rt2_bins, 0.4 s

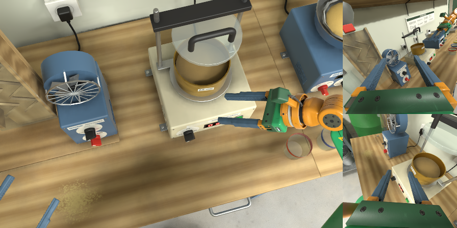R 424 -168 234, 44 69 -57, 84 -54 0, 49. L 330 251 329, 76 -64 -7, -64 -74 -23, 80. Camera 188 20 989, 32 -8 -94, -26 -97 -1

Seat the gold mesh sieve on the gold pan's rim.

0 110 128 129 128 130 129 64 128 128 128 128 128 128 0
